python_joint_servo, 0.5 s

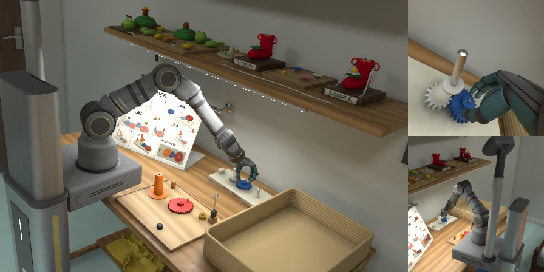R joints 24 50 -12 91 -93 -8 98, 533 -294 60, 3 -1 -100, 86 -51 3, 32, tips 12 18 105, 21 62 106, 5 61 105. Torso joints 576. Base. Camera -587 -1003 811, 70 59 -41, 67 -73 10
arm.servo_j([0.425, 0.880, -0.215, 1.580, -1.627, -0.147, 1.711])
arm.gripper.move(0.032)
arm.move_thumb(0.012, 0.018, 0.105)
arm.move_index(0.021, 0.062, 0.106)
arm.move_middle(0.005, 0.061, 0.105)
torso.move(0.576)
base.move(0.000, 0.000, 0.000)

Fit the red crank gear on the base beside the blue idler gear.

arm.servo_j([0.212, 0.690, -0.510, 1.967, -0.862, -0.467, 0.728])
arm.gripper.move(0.035)
arm.move_thumb(0.013, 0.016, 0.105)
arm.move_index(0.020, 0.063, 0.106)
arm.move_middle(0.005, 0.063, 0.105)
